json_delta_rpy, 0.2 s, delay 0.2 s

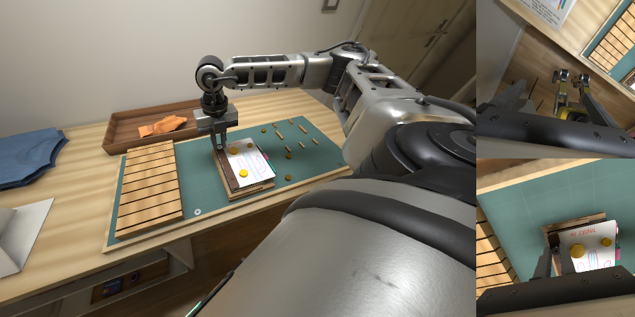R 418 -254 89, 0 0 -100, -37 -93 0, 17. L 298 248 364, 0 0 -100, 0 -100 0, 110. Base. Head -41 48. Camera 99 -52 429, 51 -45 -74, -66 -75 0

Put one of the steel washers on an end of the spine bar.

{"right": {"position": {"x": 0.0, "y": 0.1, "z": -5.0}, "grip": 0.00}}
